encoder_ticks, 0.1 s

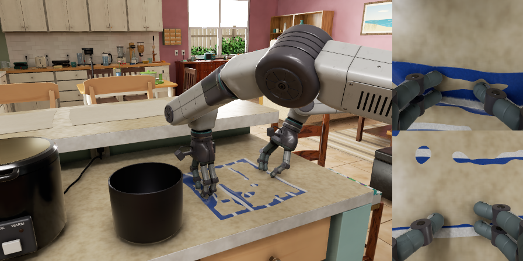R joints 89 -14 -91 37 99 -62 44, 695 188 928, 9 44 -89, 99 3 11, 32, tips 0 -24 144, 12 26 146, -12 26 146. L joints -64 147 20 49 -34 66 -5, 679 438 926, -2 0 -100, 100 5 -2, 34, tips 0 26 145, 12 -25 147, -12 -25 146. Torso joints 263. Camera -46 779 1341, 87 -39 -29, -41 -91 -2
3066,1892,1011,2473,3179,1348,2550,32,0,-24,144,12,26,146,-12,26,146,1323,3725,2280,2609,1660,2794,1989,34,0,26,145,12,-25,147,-12,-25,146,263

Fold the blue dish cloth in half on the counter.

3077,1895,976,2480,3152,1285,2576,40,0,-31,146,12,25,147,-12,25,147,1329,3730,2312,2649,1621,2789,2040,36,0,27,146,12,-26,146,-12,-26,146,262
